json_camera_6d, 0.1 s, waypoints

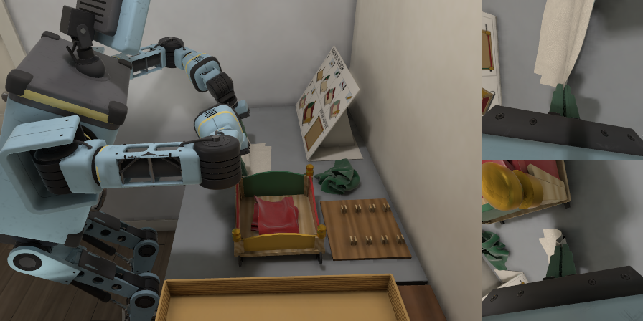R 5 37 1164, 39 76 53, -92 30 24, 2. L 7 -94 1346, 38 76 53, -92 30 23, 2. Base. Camera 1527, -7 -81 -58
{"right": {"position": [0.005, 0.037, 1.164], "rotation": [-0.024, 0.578, -0.816, -0.921, 0.304, 0.243], "gripper": 0.002}, "left": {"position": [0.007, -0.094, 1.346], "rotation": [-0.018, 0.577, -0.817, -0.925, 0.301, 0.233], "gripper": 0.002}, "base": [0.000, 0.000, 0.000]}

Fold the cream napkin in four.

{"right": {"position": [-0.020, 0.056, 1.177], "rotation": [-0.024, 0.577, -0.816, -0.919, 0.308, 0.245], "gripper": 0.002}, "left": {"position": [-0.018, -0.075, 1.360], "rotation": [-0.018, 0.577, -0.816, -0.910, 0.329, 0.253], "gripper": 0.002}, "base": [0.000, 0.000, 0.000]}
